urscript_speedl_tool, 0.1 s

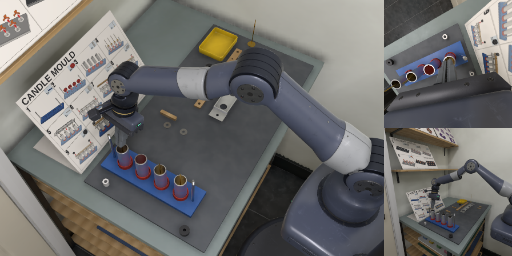R -190 1018 637, -16 97 -20, -78 0 62, 2. Base. Camera 1166, 1 83 56, 100 -1 0

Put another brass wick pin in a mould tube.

speedl(in_tool([-0.003, 0.004, 0.031, 0.00, 0.00, 0.00]), a=5)
rq_move(255)
set_base([0.000, 0.000, 0.00])
